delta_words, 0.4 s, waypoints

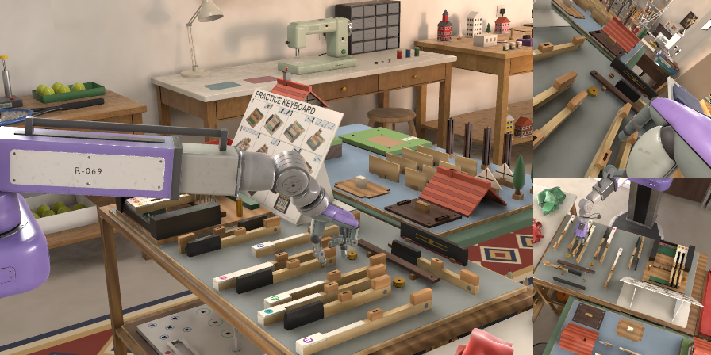R 114 629 1389, 0 100 0, 85 0 53, 19, tips 15 21 122, 15 74 123, 7 36 87, -9 31 78, -18 32 70. Base. Camera 714, -1 31 95, 100 4 0

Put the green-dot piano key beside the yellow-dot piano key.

R down 35 away 1t500500500i500500500m500500499r500500499l500500501 B500500500
